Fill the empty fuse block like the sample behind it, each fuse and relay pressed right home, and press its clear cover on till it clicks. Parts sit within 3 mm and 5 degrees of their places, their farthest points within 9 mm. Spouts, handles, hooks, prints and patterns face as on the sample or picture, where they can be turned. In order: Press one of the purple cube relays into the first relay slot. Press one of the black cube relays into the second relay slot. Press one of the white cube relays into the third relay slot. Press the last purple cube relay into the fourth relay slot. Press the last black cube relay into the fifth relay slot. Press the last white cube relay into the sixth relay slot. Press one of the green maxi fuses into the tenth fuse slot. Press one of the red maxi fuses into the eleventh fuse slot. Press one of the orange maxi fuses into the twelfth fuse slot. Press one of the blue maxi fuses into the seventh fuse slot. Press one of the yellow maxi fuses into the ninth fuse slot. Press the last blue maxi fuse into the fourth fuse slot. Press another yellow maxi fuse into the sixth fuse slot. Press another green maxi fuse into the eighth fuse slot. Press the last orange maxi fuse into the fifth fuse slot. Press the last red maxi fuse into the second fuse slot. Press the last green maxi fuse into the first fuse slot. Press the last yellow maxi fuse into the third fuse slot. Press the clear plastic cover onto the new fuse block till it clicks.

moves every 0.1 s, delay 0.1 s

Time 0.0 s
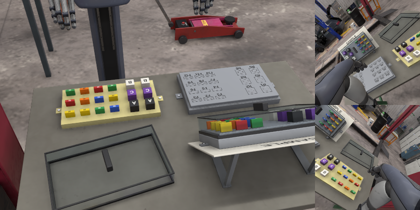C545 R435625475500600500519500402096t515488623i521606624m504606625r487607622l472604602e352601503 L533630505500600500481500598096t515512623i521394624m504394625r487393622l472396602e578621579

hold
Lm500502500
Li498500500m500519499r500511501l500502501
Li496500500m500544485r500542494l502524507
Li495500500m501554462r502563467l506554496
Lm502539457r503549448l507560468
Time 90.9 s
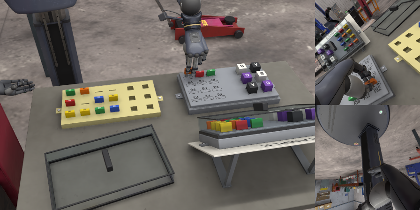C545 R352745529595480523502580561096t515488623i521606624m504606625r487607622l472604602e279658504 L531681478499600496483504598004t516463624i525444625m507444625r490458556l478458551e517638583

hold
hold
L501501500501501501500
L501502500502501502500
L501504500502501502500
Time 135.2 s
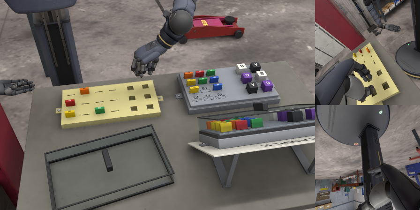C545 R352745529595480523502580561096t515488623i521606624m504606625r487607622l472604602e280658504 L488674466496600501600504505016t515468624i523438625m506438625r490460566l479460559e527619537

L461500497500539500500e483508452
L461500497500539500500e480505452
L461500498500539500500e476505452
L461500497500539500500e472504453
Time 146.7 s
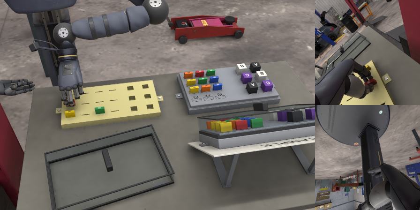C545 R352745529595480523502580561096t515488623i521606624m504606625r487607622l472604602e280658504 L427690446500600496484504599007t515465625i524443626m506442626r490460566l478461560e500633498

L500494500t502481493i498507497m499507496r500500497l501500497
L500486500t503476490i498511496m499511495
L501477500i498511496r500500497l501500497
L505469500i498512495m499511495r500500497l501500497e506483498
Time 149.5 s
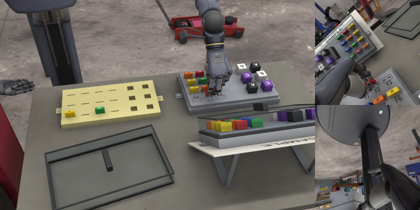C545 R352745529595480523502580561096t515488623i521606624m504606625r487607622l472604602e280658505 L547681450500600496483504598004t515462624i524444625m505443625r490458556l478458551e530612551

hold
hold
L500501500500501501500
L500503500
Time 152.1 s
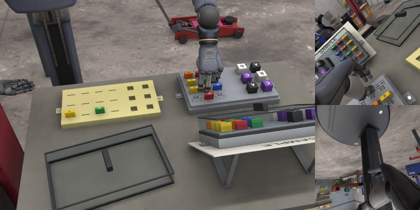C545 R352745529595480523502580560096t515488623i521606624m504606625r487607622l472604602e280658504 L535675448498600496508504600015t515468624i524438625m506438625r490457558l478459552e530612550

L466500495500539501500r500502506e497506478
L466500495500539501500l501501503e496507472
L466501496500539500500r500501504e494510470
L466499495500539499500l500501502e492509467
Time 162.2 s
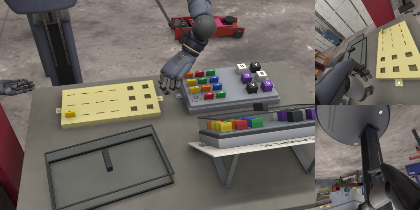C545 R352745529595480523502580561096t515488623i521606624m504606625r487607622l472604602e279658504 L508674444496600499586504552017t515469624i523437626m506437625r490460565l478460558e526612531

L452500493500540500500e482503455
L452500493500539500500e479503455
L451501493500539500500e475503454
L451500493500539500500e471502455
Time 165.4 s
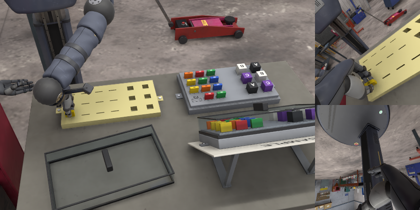C545 R352745529595480523502580561096t515488623i521606624m504606625r487607622l472604602e279658504 L429687433500600504517504402005t515464624i524445625m506444625r490460564l479460558e458621474

L506467501500498500500i497511495r500500497l501500498
L520466503500487500500t503478491i497512495m499511495r500500497l501499498e537480505
L534470505500475500500r500500497l501499498
L542480506500466501500r500500497l500500498
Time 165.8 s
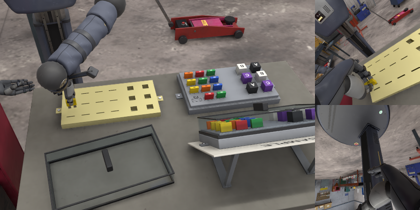C545 R351745529595480523502580561096t515488623i521606624m504606625r487607622l472604602e280658504 L437673434500600504535503406004t515464624i523444625m506444625r490460561l479460555e473613477

L543490506500462501500r500500497l500500498
L542497506500461500500e557499531
L540499506500461500500t502478491r499499498l500499498e552499533
L540500506500461501500e549498537
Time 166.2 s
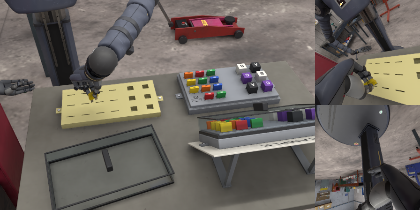C545 R352745529595480523502580561096t515488623i521606624m504606625r487607622l472604602e280658505 L455671436498600503580503440004t515464624i523444625m506444625r490460558l479459552e498613490

L540500506500461501500
L541500506500461500500r500499499l500499499
L541500505500461500500
L540500506500461500500
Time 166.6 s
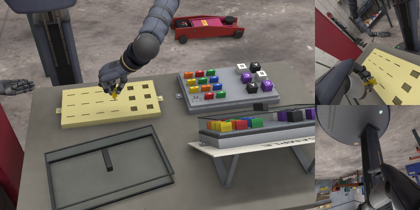C545 R352745529595480523502580561096t515488623i521606624m504606625r487607622l472604602e279658504 L472671439496600501600504495004t515463624i523444625m506444625r490459557l478458551e515613508

L540500506500461500500r500498499e527493545
L540499506500461500500
L540499506500461500500
L540500506500461500500
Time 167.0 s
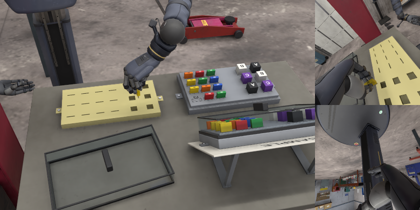C545 R352745529595480523502580561096t515488623i521606624m504606625r487607622l472604602e280658504 L490670441496600499586503551004t515463624i523444625m506444625r490457556l478458551e525610528

L540500505500461500500
L540500505500461500500
L540500505499461500500e507488530
L540500506500461500500e504489525
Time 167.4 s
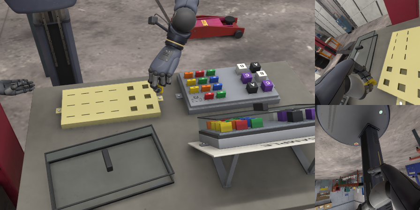C545 R352745529595480523502580561096t515488623i521606624m504606625r487607622l472604602e279658504 L507671444498600497544504590004t515463624i523444625m506444625r490457556l478458551e529607543

L540499506500462500500
L544502506500463500500
L548506506500466500500
L545514505500478500500
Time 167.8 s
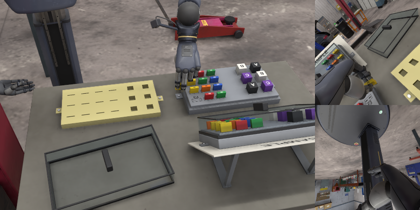C545 R352745529595480523502580561096t515488623i521606624m504606625r487607622l472604602e279658504 L526672447499600496492504600004t515463624i523444625m506444625r490457556l478458551e530605550

L537522504500490500500
L521523503
L508518501
L501509500500500499500
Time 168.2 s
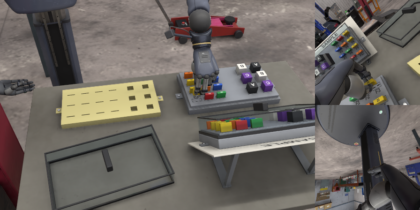C545 R352745529595480523502580561096t515488623i521606624m504606625r487607622l472604602e279658504 L537680448499600496483504598004t515463624i523444625m506444625r490457556l478458551e530608549

hold
hold
hold
L500502499500501501500
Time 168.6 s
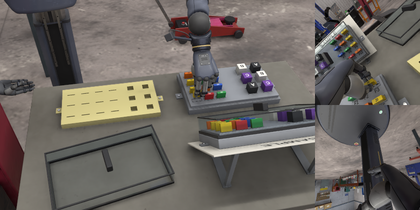C545 R352745529595480523502580561096t515488623i521606624m504606625r487607622l472604602e279658504 L536681448500600496483504598004t515463624i523444625m506444625r490457556l478458551e530608549

L501504499501501502500
L500507499501501502500
L500508500
L500509500
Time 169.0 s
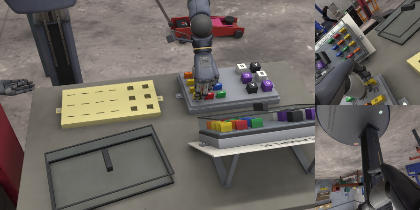C545 R352745529595480523502580561096t515488623i521606624m504606625r487607622l472604602e279658504 L536683447497600497484503599004t515463624i523444625m506444625r490457556l478458551e530609548

L500512501t502479492
L500516501
L501518501e499502495
L501519501t503478491i498511496e499501495
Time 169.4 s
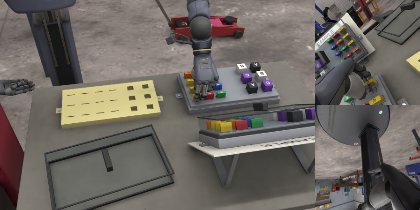C545 R351745530595480523502580560096t515488623i521606624m504606625r487607622l472604602e280658505 L536685447498600495484504599004t515464624i523445625m506445624r490457556l478458551e530609547

L501517501
L501510501
L501504501
L501503501
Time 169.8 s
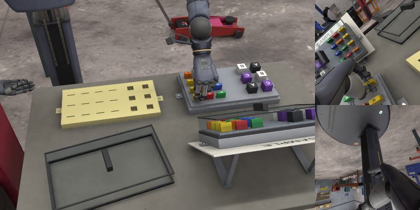C545 R352745529595480523502580560096t515488623i521606624m504606625r487607622l472604602e280658505 L536685447498600496484503599004t515464623i523445625m506445625r490457556l478458551e530609547

hold
hold
L501511500500501502500t503474489i498513494m500512494
L501517500500501504500t503473488i498514494
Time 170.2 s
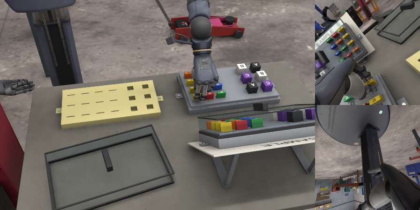C545 R352745529595480523502580560096t515488623i521606624m504606625r487607622l472604602e280658505 L536685447497600496485504599004t515464624i523445625m506445624r490457556l478458551e530609547

L501521501
L500523501t503472488
L500523501502501501500
L500518501i497512495
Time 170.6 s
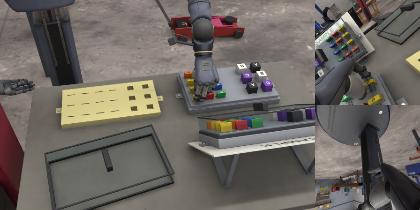C545 R351745530595480523502580560096t515488623i521606624m504606625r487607622l472604602e280658505 L537686448494600494485505599003t515465624i524446625m508446624r490457556l478458551e530610547

L500513501
L500507500
L500503500
L499499500
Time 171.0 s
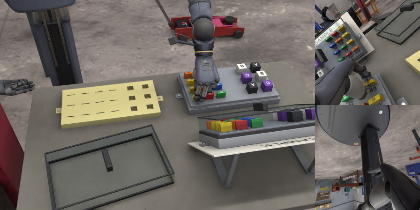C545 R352745529595480523502580560096t515488623i521606624m504606625r487607622l472604602e280658505 L537686448494600496485503599004t516464624i524446625m508446624r490457556l478458551e530610547

L499499500
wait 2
Lt501485495i498507497m498506497
Lt500501500i500501500m500501500
L499493500t500501500i500499500m500499500
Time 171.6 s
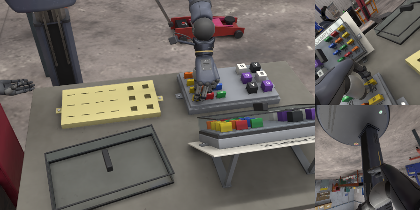C545 R352745529595480523502580561096t515488623i521606624m504606625r487607622l472604602e280658505 L537686448494600496485503599005t515465624i524445625m507445625r490457556l478458551e530609547

L498485499t500502500i500497500m501497500
L491475492500502499500t500503499i500496499m501496499
L481472483500505498500t500507500i500491500m500491500r500501502l500501501
L469479472500514495500t500507500i500490500m499490500r500504503l501503503e498492475
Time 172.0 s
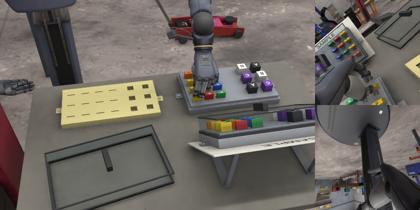C545 R352745529595480523502580560096t515488623i521606624m504606625r487607622l472604602e280658505 L532677444495600496489503599015t515470624i524439625m509440624r490457556l478458551e530607546

L460489463501523491500m498492501r500501505l500501504
L455495459500529489500r500501504l500501503
L454498459498530489500r500499505l500499504
L455500461496530489500l501501504
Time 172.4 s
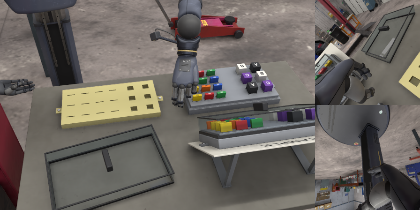C545 R352745529595480523502580561096t515488623i521606624m504606625r487607622l472604602e279658504 L515674427508600496528502596027t515474624i524432625m507432625r490459562l478460556e526607529

L455501462495531489500r500500503l501501504
L455501462494531490500e480508460
L455501461493531491500r500501501e477511462
L456500461491531492500r500501501e474513461
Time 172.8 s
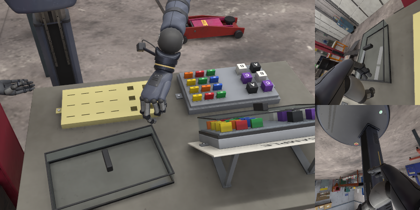C545 R352745529595480523502580561096t515488623i521606624m504606625r487607622l472604602e280658504 L496673410518597481568502573028t515475624i524432625m507432625r490459565l479461559e517611511

L457501462490530492500
L457501462490528493500
L457502462491525495500
L461503464494516497500
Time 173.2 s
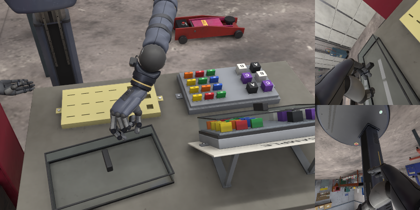C545 R352745529595480523502580561096t515488623i521606624m504606625r487607622l472604602e279658504 L477674392515591462592502539028t515475624i524432625m507432625r490460566l479461560e503618495

L466504469497507499500
L476505478
L486507487
L495505495
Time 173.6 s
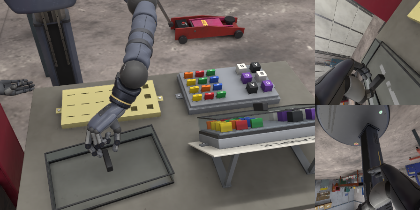C545 R352745529595480523502580561096t515488623i521606624m504606625r487607622l472604602e279658504 L466676382513590459594502533028t515475624i524432625m507432625r490460566l479461560e488621485

L500502499
hold
hold
L500507499t500497500i500503500m500504500
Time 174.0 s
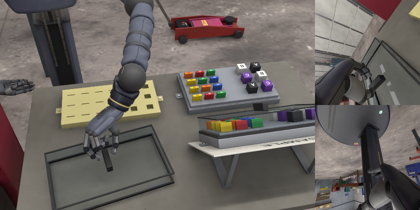C545 R352745529595480523502580561096t515488623i521606624m504606625r487607622l472604602e280658504 L466677382513590458594502533028t515475624i524432625m507432625r490460566l479461560e487621484

L500514499t500496500i500504500m500505500
L500516499m500505500
L501512499t500497500i500504500m500505500
L500507500t500497500i500504500m500505500
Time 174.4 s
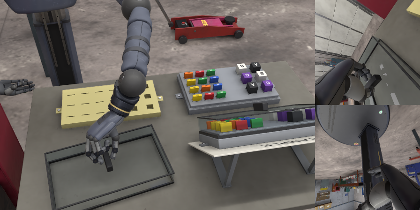C545 R352745529595480523502580561096t515488623i521606624m504606625r487607622l472604602e280658504 L466683381513590458594502533018t515471624i524437625m507438625r490460566l479461560e484624484

L500502500i500504500m500505500
Lt500502500i500504500m500503500
Li500504500m500500499
Lt500499500i499500500m500502499
L501500500t501491498i499501499m499504498r500500499l500500499
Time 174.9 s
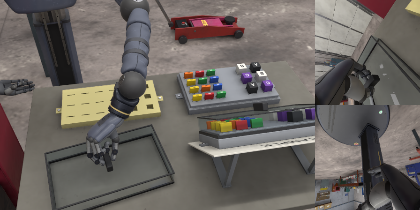C545 R352745529595480523502580561096t515488623i521606624m504606625r487607622l472604602e280658504 L466683381513590458594502533016t515472624i524441625m507441625r490460566l479461560e484625483

L501494500t501484496i499504498m499507497r500500497l500500497
L500488500t502482495i499507498m499509497l501500497e505490500
L500478499t501484495m500509496r500500497
L500470501i498508497m500509496r500500497l501499497
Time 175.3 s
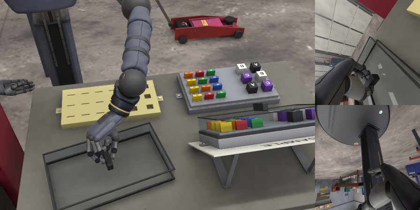C545 R352745529595480523502580561096t515488623i521606624m504606625r487607622l472604602e280658504 L466679381513590458594502533012t516468624i524441625m506442625r490460563l479461557e486621484

L501462505r500500497
L504458512r500500497l500500498
L508464527i499507498r500500497l500500498e539479522
L513475542e548483534
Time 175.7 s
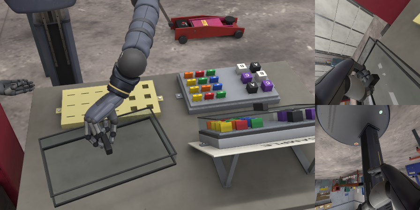C545 R352745529595480523502580561096t515488623i521606624m504606625r487607622l472604602e280658505 L468663386513590458594501533012t516469624i523441625m507442625r491460559l479460554e497613489

L516487551e549488544
L517495554t500485495m499509496r499499499l500499499e543492545
L516500554501502500500e536496545
L516500553501503500500e531497546
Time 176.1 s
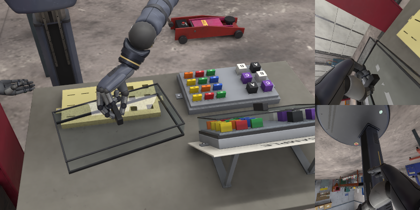C545 R352745529595480523502580561096t515488623i521606624m504606625r487607622l472604602e280658504 L474659409513590458594501533012t516469624i523441625m507442625r490460557l479459552e516609509

L517500553r500499499l500499499e527498547
L518499553500502501500e524498550
L521499552500503501500
L524500551501503500500t499485495r500498499
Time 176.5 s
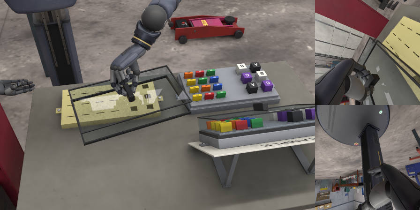C545 R352745529595480523502580561096t515488623i521606624m504606625r487607622l472604602e280658504 L482659431511590457596502530012t516469624i523441625m507442625r490459556l478458551e526608530

L527500549501503500500
L531500546500503500500
L535500543500503500500
L539500540501503500500
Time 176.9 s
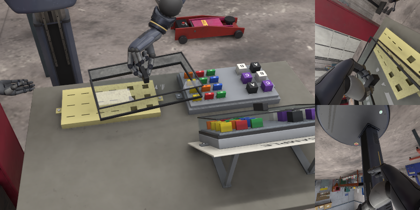C545 R352745529595480523502580561096t515488623i521606624m504606625r487607622l472604602e280658504 L495659451510590457597502526012t515469624i523441625m507442625r490457556l478458551e530608552

L543500535501503500500
L547500530500503500500
L550500523500503500500
L553500518
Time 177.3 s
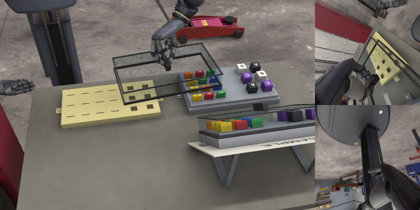C545 R352745529595480523502580561096t515488623i521606624m504606625r487607622l472604602e280658504 L514659465508590457598502521012t515469624i523441625m507442625r490457556l478458551e529607565

L554500512501502500500
L555500507501503500500
L555500504e503501482
L555500503500502499500e502500478
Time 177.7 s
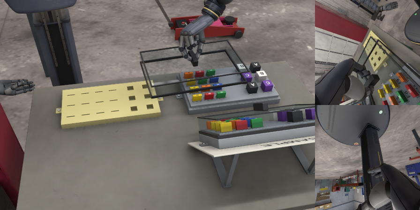C545 R352745529595480523502580561096t515488623i521606624m504606625r487607622l472604602e280658505 L538660469505590457598503518012t515469624i523441625m507442625r490457556l478458551e530607562

L553499503
L550500503
L543502502
L535504501
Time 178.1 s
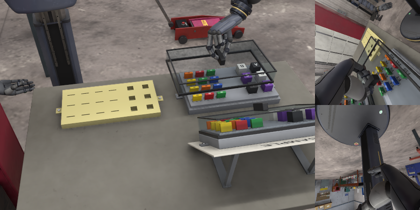C545 R352745529595480523502580561096t515488623i521606624m504606625r487607622l472604602e280658504 L559660471505590456599503517012t515469624i523441625m507442625r490457556l478458551e530609550

L523506501
L513507501
hold
L501501500
